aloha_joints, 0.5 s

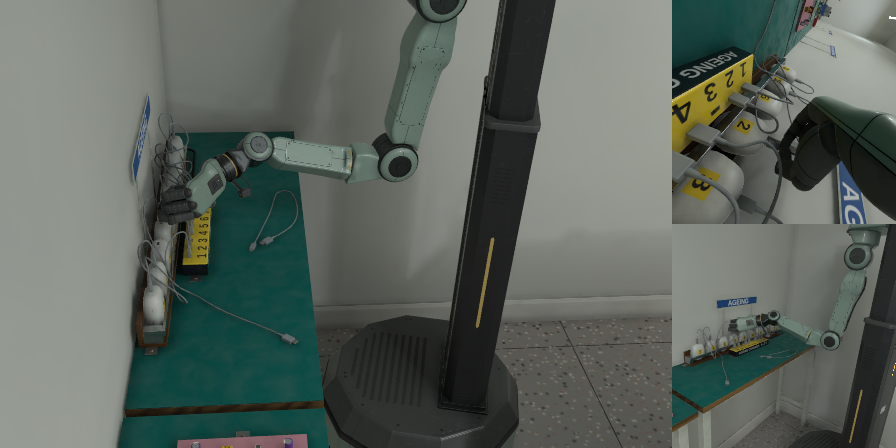R joints -22 3 102 46 -40 -124, 629 318 133, 93 21 -30, -21 98 2, 0, tips 22 47 129, 25 64 132, 8 54 76, -13 51 68. Torso joints 655. Base. Camera 44 1732 1114, 11 -82 -56, -99 -15 4
[-0.391, 0.054, 1.780, 0.804, -0.696, -2.162, 0.00, 0.022, 0.047, 0.129, 0.025, 0.064, 0.132, 0.008, 0.054, 0.076, -0.013, 0.051, 0.068, 0.655, 0.000, 0.000, 0.000]

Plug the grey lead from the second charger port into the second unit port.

[-0.389, 0.053, 1.748, 0.822, -0.684, -2.188, 0.00, 0.025, 0.066, 0.118, 0.029, 0.046, 0.119, 0.009, 0.054, 0.075, -0.013, 0.051, 0.068, 0.654, 0.000, 0.000, 0.000]
